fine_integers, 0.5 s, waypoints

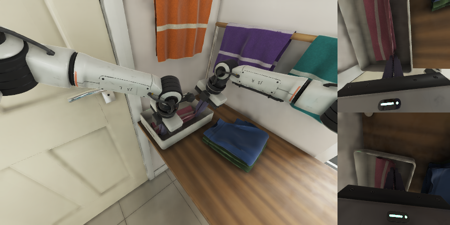R 626 -142 36, 19 21 -96, -79 -55 -28, 4. L 508 26 39, 27 11 -96, -78 -56 -28, 3. Base. Head 0 42. Camera 154 0 467, 74 0 -67, 0 -100 0
62622,-14152,3632,-25425,13064,-1033,365,50815,2564,3852,-25831,13356,-2793,339,0,0,0,2,7335

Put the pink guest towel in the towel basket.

62587,-14248,3859,-25439,13091,-1156,1565,50658,2579,3786,-25844,13385,-2687,1639,-9,-1,0,-22,7327
